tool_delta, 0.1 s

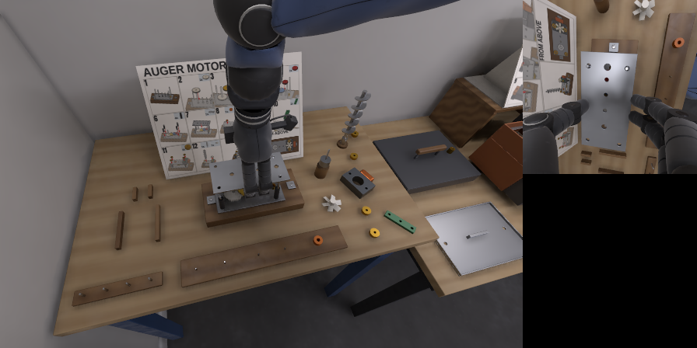R -9 444 343, -2 99 12, 24 12 -96, 67, tips 0 -46 176, 15 43 178, -15 43 177. Base. Camera 588, 3 80 60, 100 -4 0

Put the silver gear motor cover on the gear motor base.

R500500505500500500485t500527494i500480496m500480496 B500500500
